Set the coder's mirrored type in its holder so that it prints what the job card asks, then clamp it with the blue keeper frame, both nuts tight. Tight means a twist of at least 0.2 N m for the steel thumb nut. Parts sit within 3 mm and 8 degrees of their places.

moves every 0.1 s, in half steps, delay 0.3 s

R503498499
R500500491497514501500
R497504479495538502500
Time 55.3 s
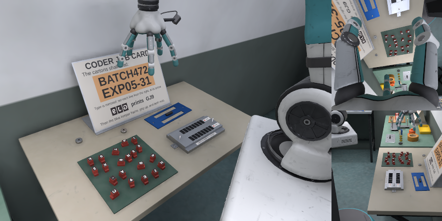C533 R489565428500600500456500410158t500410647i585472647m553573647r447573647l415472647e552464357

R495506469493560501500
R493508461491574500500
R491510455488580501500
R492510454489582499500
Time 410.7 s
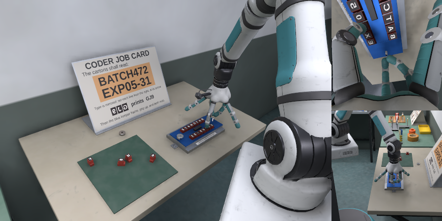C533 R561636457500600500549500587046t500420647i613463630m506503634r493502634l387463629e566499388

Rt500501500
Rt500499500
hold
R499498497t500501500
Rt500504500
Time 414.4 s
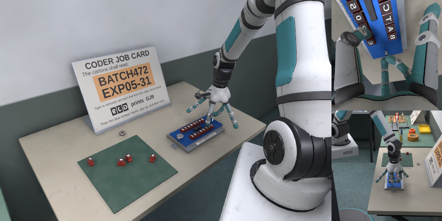C533 R560636457500600500549500587036t500434648i603467638m506499632r494499632l397466637e566498388

Rm497499498r503499498l505501503
Rl503501502
Rl500501500
R501496498t500483499i514495489m506512503r493513503l487496490
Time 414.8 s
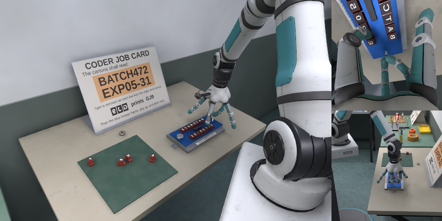C533 R560636457500600500549500587036t500434648i596469642m506499632r494499631l401468641e566498388

R501482498t500484499i518494486m512520501r487521502l483494487
R499468497t500492498r488519501
R499474497t500502499m507511500r493511500
R501488498m502505500r499505500
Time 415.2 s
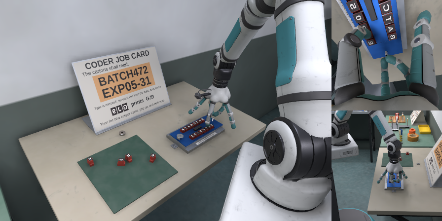C533 R560635457500600500549500587046t500425648i600468640m508504633r491504632l398467638e566498387

Rt500504500m499502500l499500499
Rt500507500r502501500
Rt500509500
Rt500521500m513520512r487519512
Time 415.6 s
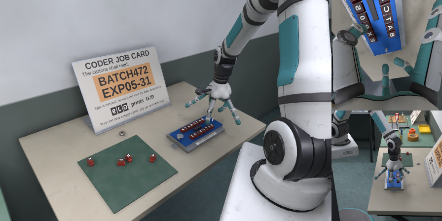C533 R560631457500600500549500587069t500424647i613463629m517519633r483519633l388463630e567496385

Rt500514500m515522512r485522512
Rt500505499m517525510r483524510
Rt500494500m512518504r488518504
Rt500491500m509514502r491514502
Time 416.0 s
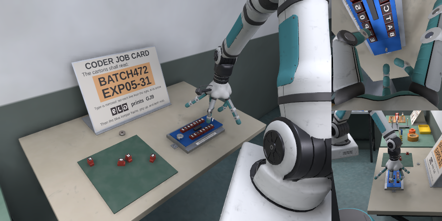C533 R560631457500600500549500587072t500440647i613463629m522528640r478528640l387463629e567497385

Rt500490500m507511501r493511501
Rt500489500m507510500r493510500
Rt500489500m507509500r493509500
Rt500489500m507509500r493509500
